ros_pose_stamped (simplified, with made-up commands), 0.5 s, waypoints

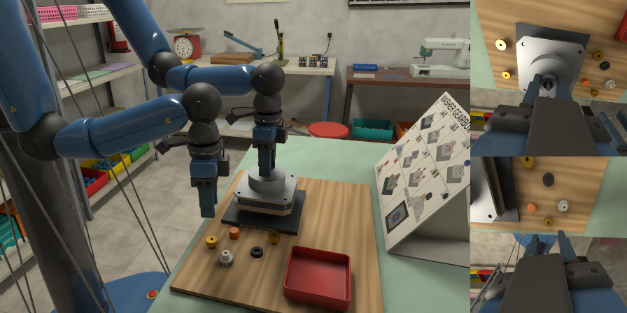R 436 -188 968, 0 0 -100, 8 -100 0, 38. L 551 -23 974, 0 0 -100, -22 -98 0, 34. Base. Camera 577 -752 1367, -13 89 -44, 99 13 -3
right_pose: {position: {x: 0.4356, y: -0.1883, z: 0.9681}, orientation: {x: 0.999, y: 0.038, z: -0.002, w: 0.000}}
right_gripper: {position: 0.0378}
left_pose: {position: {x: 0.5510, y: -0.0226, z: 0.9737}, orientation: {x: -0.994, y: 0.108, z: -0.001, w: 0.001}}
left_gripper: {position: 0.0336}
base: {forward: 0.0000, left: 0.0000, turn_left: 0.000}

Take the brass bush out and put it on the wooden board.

right_pose: {position: {x: 0.4421, y: -0.1768, z: 0.9742}, orientation: {x: 0.999, y: 0.038, z: -0.002, w: 0.000}}
right_gripper: {position: 0.0338}
left_pose: {position: {x: 0.5533, y: -0.0080, z: 1.0650}, orientation: {x: -0.994, y: 0.108, z: -0.001, w: 0.001}}
left_gripper: {position: 0.0236}
base: {forward: 0.0000, left: -0.0001, turn_left: 0.000}
